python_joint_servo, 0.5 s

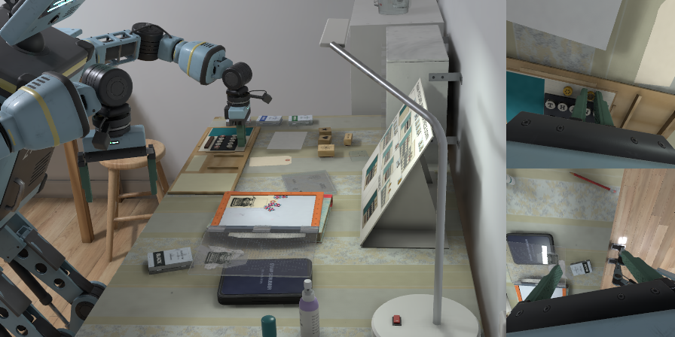R joints 140 66 -95 115 -76 101 -61, 438 -337 253, -2 -2 -100, -94 -35 2, 110. L joints 114 71 -104 88 89 -73 18, 491 499 23, -1 0 -100, 2 -100 0, 14. Torso joints 376. Base. Camera 936 -1486 808, -19 90 -40, 98 17 -7
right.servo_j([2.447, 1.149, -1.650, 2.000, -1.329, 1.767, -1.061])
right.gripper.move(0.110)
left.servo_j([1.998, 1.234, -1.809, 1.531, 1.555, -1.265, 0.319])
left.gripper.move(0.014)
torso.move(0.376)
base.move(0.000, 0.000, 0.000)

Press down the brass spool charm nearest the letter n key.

left.servo_j([2.004, 1.236, -1.804, 1.536, 1.555, -1.276, 0.313])
left.gripper.move(0.029)
